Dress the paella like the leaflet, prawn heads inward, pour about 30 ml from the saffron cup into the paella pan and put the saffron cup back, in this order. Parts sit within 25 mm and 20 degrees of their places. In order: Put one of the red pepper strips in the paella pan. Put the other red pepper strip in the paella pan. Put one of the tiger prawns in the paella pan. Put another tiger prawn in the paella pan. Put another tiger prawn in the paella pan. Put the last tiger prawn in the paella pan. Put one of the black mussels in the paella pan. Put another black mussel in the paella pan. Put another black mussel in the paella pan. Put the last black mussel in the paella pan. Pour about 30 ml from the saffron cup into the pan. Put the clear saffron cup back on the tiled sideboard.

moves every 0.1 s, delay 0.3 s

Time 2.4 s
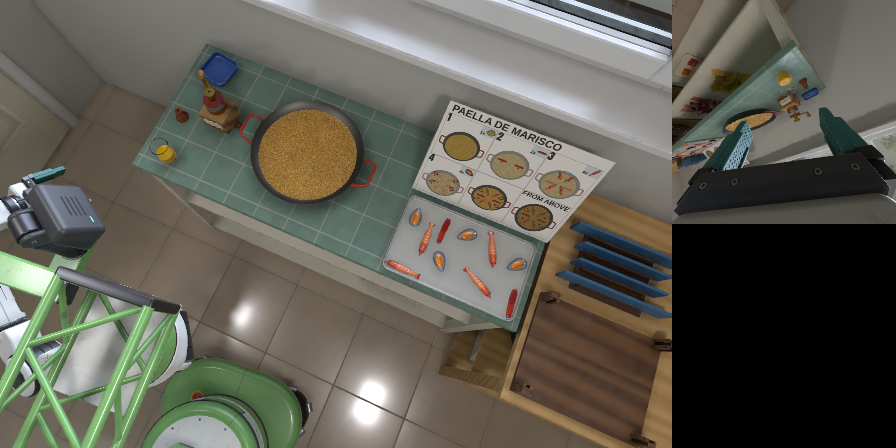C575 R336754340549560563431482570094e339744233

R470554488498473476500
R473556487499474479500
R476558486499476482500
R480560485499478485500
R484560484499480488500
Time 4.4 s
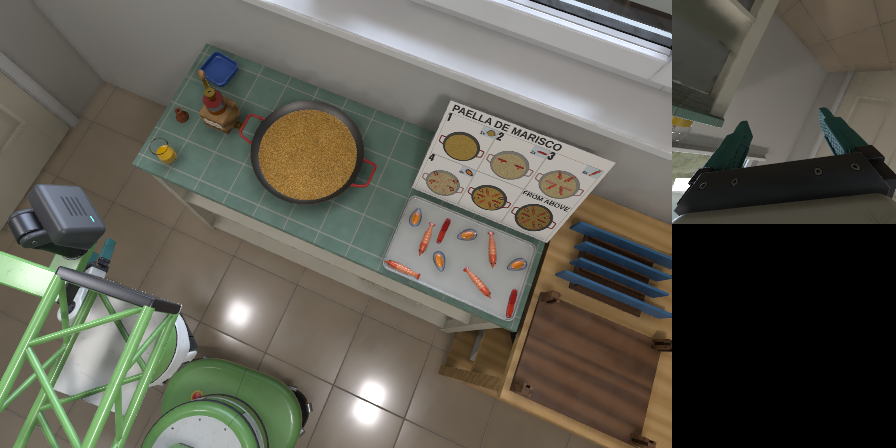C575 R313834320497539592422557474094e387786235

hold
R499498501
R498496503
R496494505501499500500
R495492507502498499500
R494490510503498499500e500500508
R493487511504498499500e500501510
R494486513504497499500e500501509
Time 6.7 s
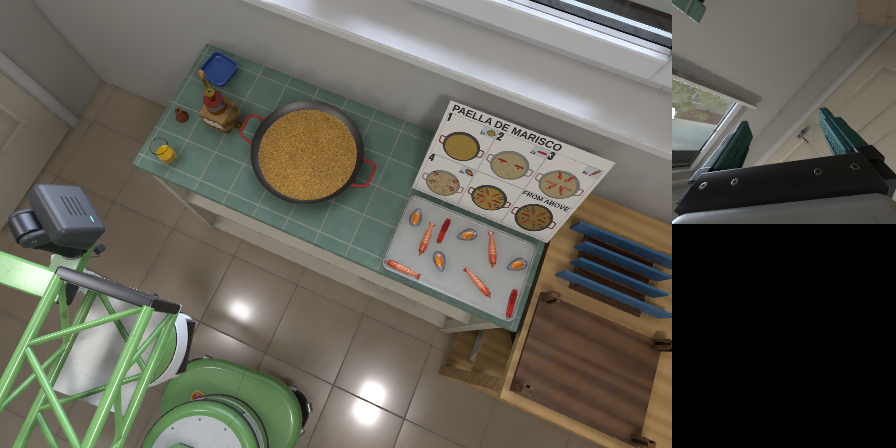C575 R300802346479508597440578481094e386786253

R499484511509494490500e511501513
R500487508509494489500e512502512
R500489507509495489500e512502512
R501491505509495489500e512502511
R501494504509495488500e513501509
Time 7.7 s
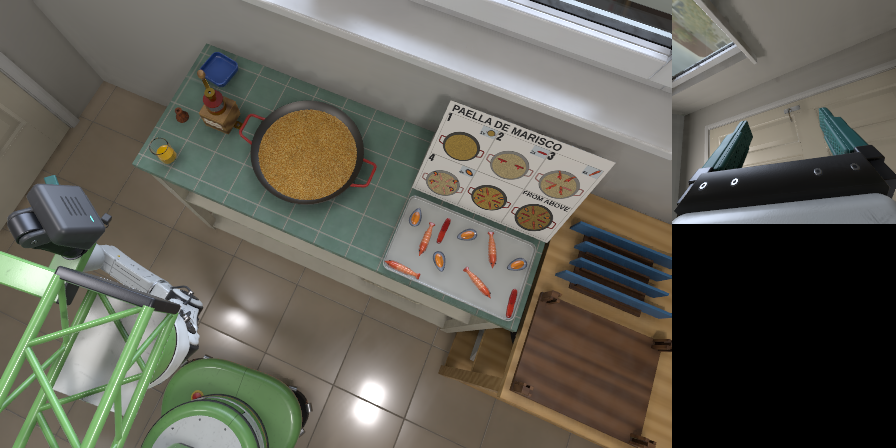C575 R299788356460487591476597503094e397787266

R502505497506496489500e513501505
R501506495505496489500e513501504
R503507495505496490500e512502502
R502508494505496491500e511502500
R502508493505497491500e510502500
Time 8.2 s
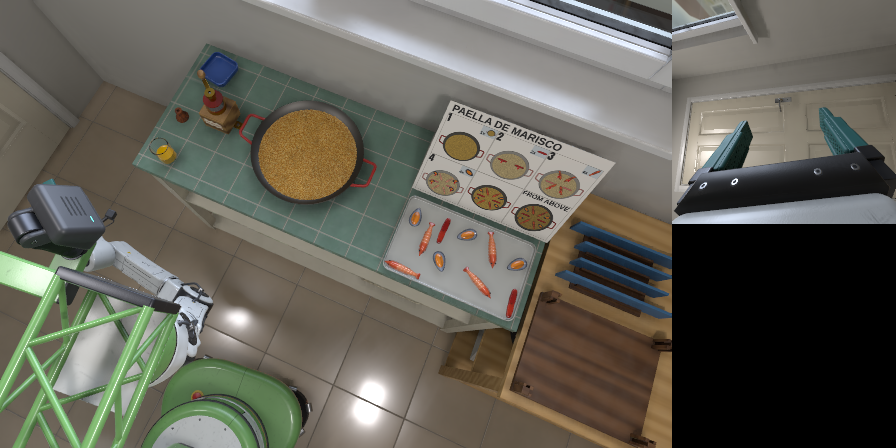C575 R300789355451485586496599515094e403788268

R502507494504497491500e509501500
R501507493503497492500e508501499
R501507494503497493500e507501499
R501507494503498494500e506501499
R501506495503498495500e506501499
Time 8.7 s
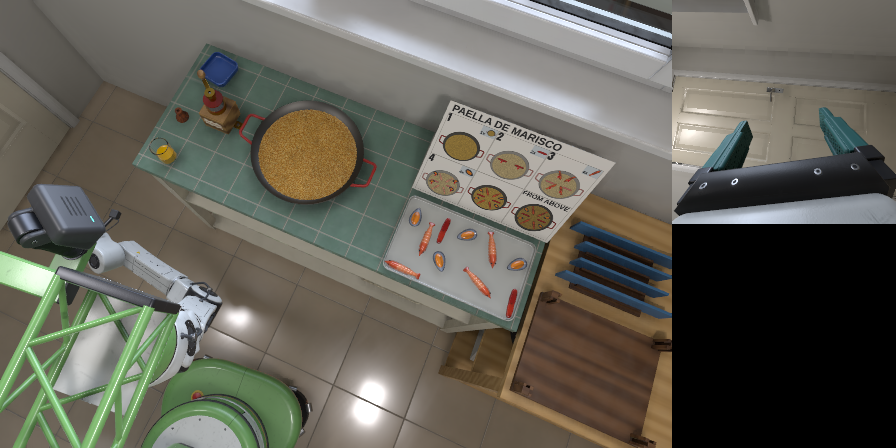C575 R302794352443487581512596523094e409789269

R501506494502498495500e505501499
R501505495502498496500
R500504496502499496500
R500503497501499497500
R501502498
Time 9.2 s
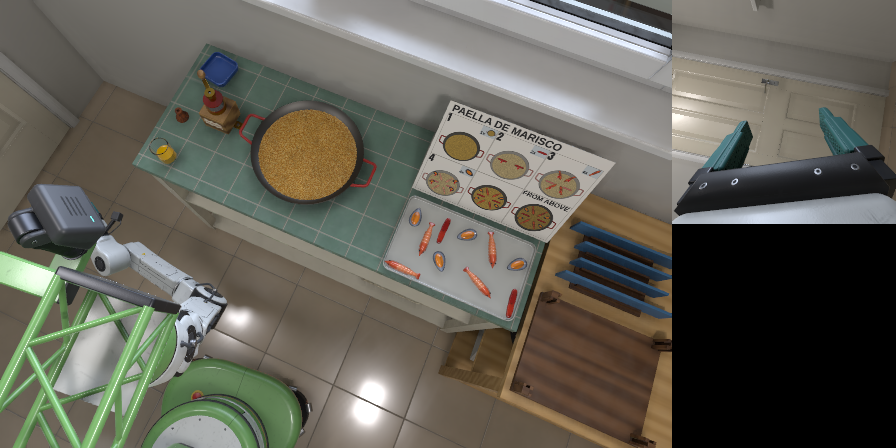C575 R302797348438490578522593529094e412790268

R501501499500499499500
R500501499
hold
hold
hold
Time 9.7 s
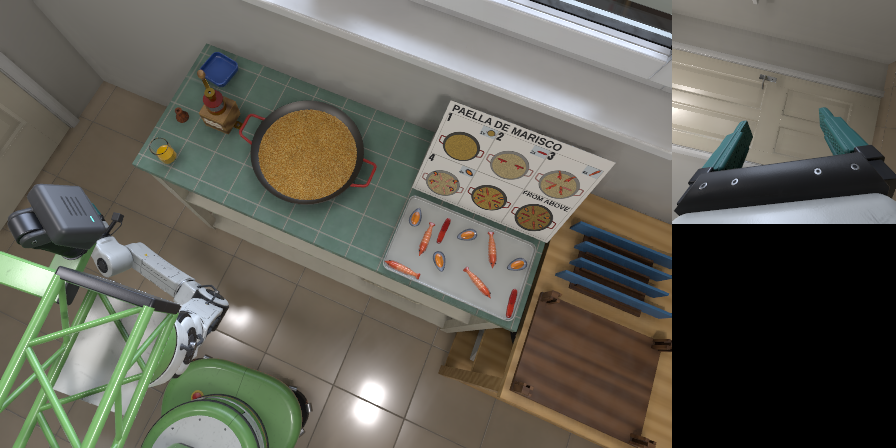C575 R302799347437491577525592531094e413790267

R500498500
R500494502501500501500
R501486506501500503500e503498510
R503477511502499505500
R505470515502498506500
R508464516503497507500e511494519
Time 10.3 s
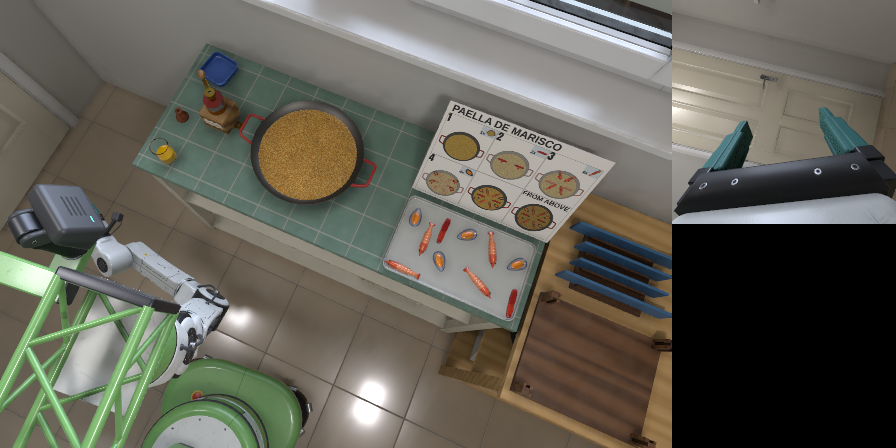C575 R302798347437491577525592532094e413790267

R510458516504496508500e515493523
R514454516504495508500e519491525
R517454513503494508500e524490526
R521455510503493508500e529487526
R524460506502492507500e534486525
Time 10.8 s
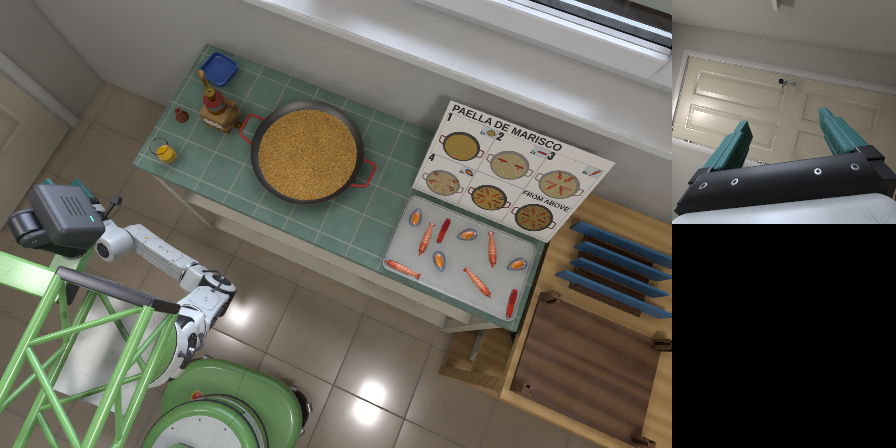C575 R306779356435479573511592537094e418788276

R527465501501491505500e540483523
R530473496499491504500e545481520
R533480492498490502500e548479515
R535489488496490501500e551478509
R537497483494491500500e552476504
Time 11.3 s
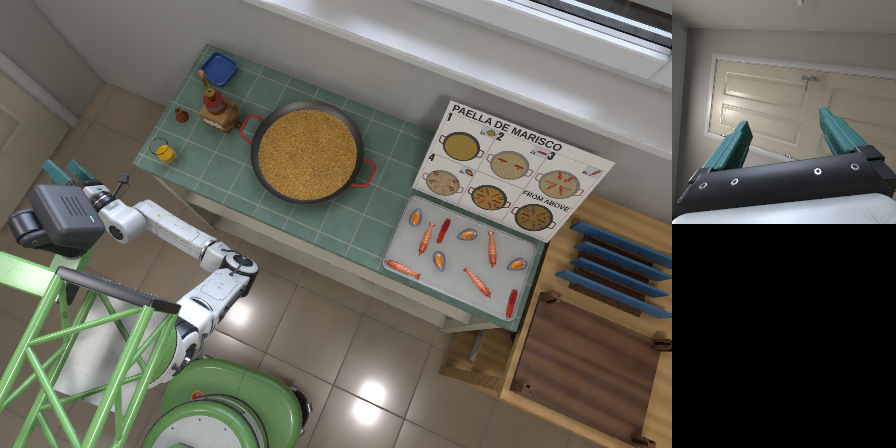C575 R318759359429469563495591540094e434781288

R537504480491491498500e552475499
R538509478489492497500
R538513476488493497500
R537515475487495498500e544474485
R535516475486496498500e539477481
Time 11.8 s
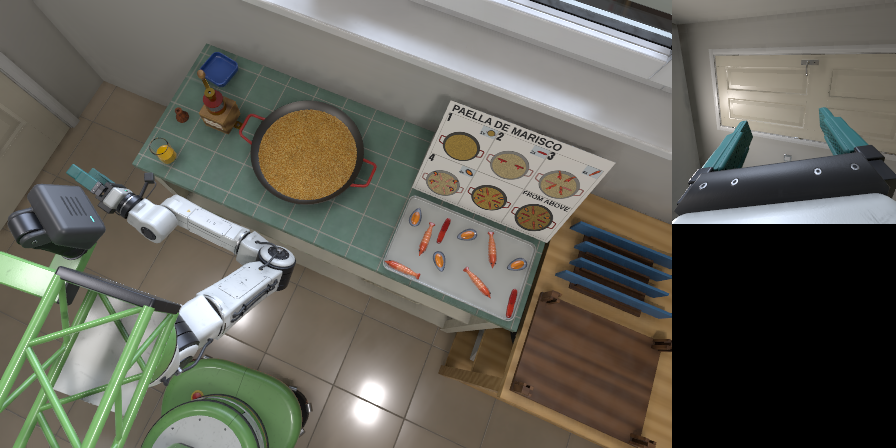C575 R335756352420474554489595530094e460770292

R531516475487497498500e534479480
R528514477488497498500e530480482
R524512479489498498500e524482483
R519510482490499499500e519485486
R514507486493499500500e513489489
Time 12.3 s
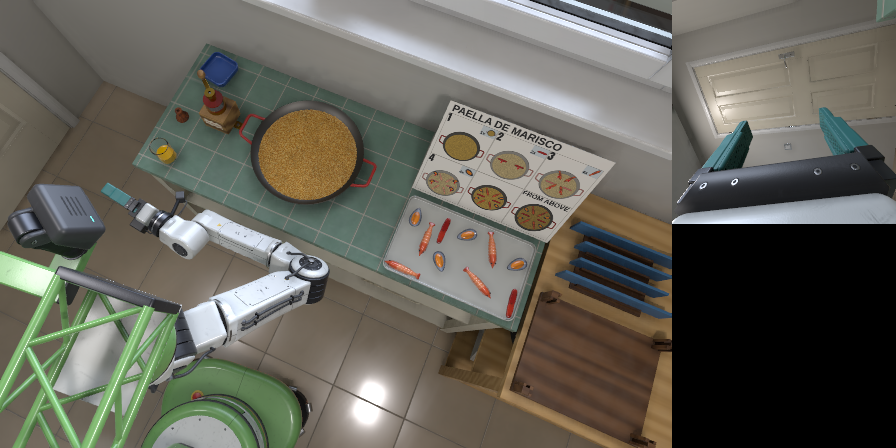C575 R355763340415490552492600506094e482758283

R509504492495500500500e508493493
R504501496e504496497
Re501498501
R500500500
hold
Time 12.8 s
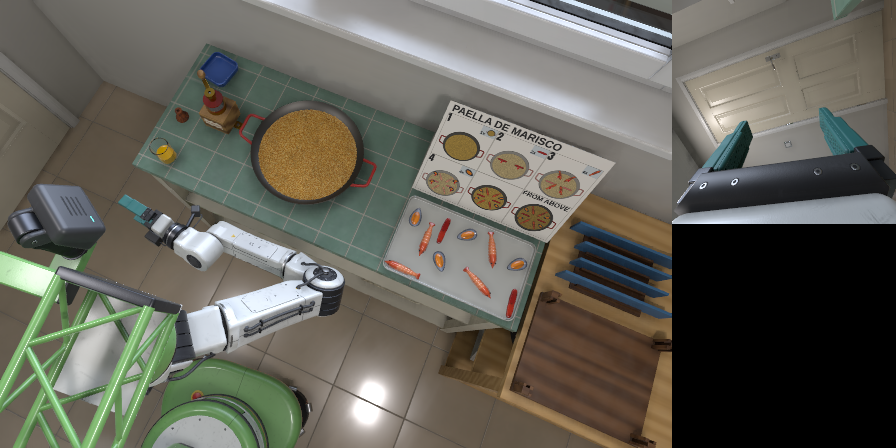C575 R364768331414500551494599489094e491752275

hold
R501500501
R504500502501500498500
R511500504503501496500e506496492
R520500507505503494500e510494485
R529501510506505491500e514489482
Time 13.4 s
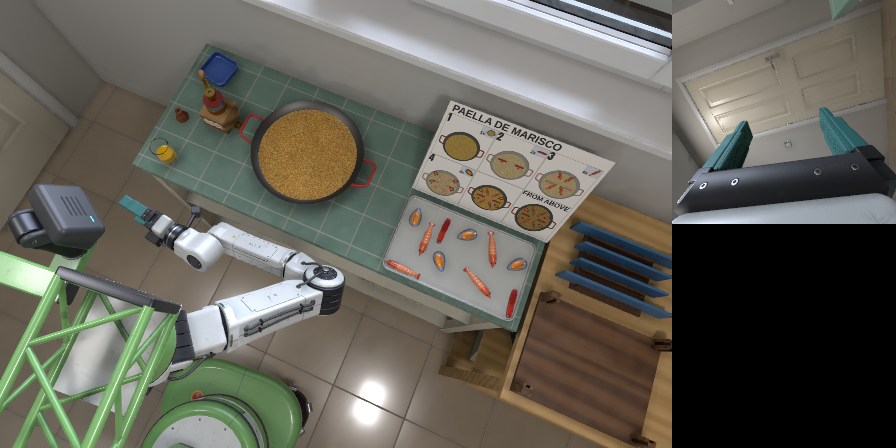C575 R364768331414500551494599489094e492751276

R537501511508506488500e517483479
R545502511509507486500e519479473
R553502511510508484500e520476466
R560503509510509481500
R566503505509509478500
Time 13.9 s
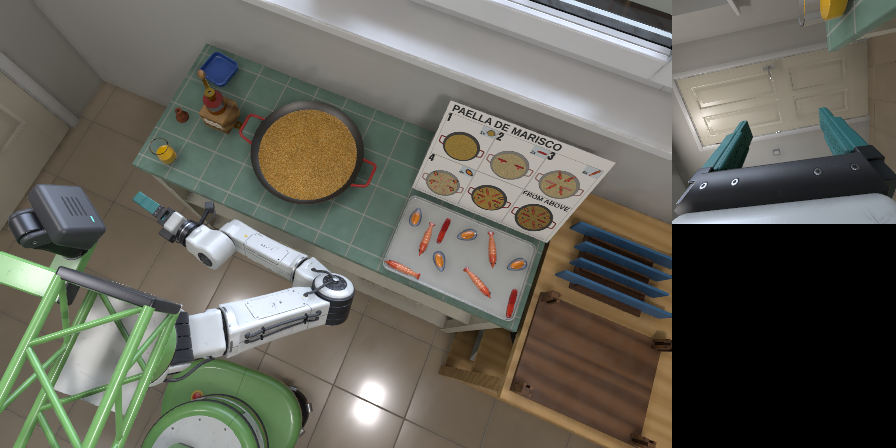C575 R376769335418506557507600499094e498746269

R571503500508509476500
R574503495507510474500
R576504489506510473500
R577504483504510472500
R577503476502509472500
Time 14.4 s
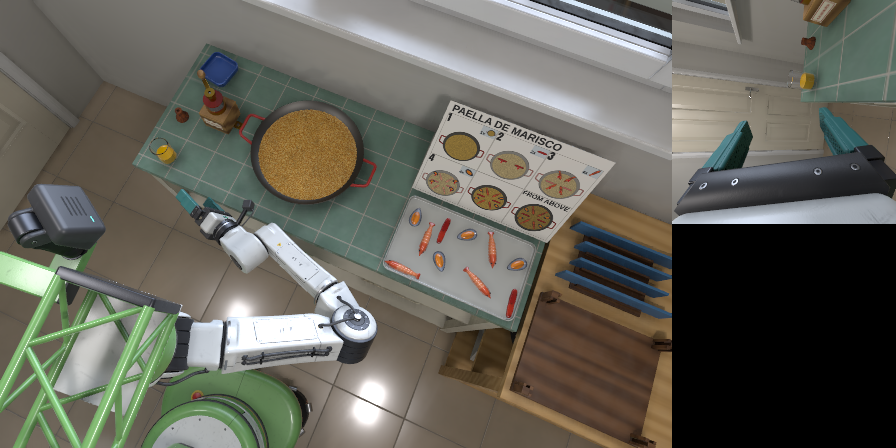C575 R409770339433522571542590512094e508730248

R574502470500509472500
R569502465497508473500e486460445
R564501461496508475500e481462450
R558500459494507477500
R551500459493507479500
